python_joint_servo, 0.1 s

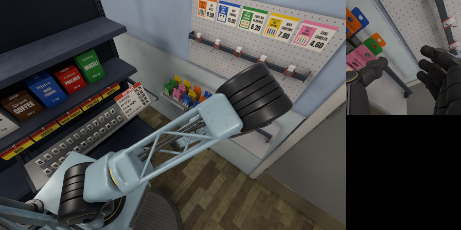R joints 56 57 31 141 -8 -97 7, 642 -278 156, 89 -46 -5, -23 -52 82, 63, tips 0 -44 176, 30 42 178, 0 42 178, -30 42 178. Torso joints 543. Base. Camera 43 -285 835, 57 24 -78, 35 -94 -4
arm.servo_j([0.973, 0.994, 0.549, 2.456, -0.138, -1.685, 0.123])
arm.gripper.move(0.063)
arm.move_thumb(0.000, -0.044, 0.176)
arm.move_index(0.030, 0.042, 0.178)
arm.move_middle(0.000, 0.042, 0.178)
arm.move_ring(-0.030, 0.042, 0.178)
torso.move(0.543)
base.move(0.000, 0.000, 0.000)

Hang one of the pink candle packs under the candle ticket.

arm.servo_j([1.077, 1.115, 0.647, 2.442, -0.218, -1.637, 0.415])
arm.move_middle(0.000, 0.041, 0.178)
arm.move_ring(-0.030, 0.041, 0.178)
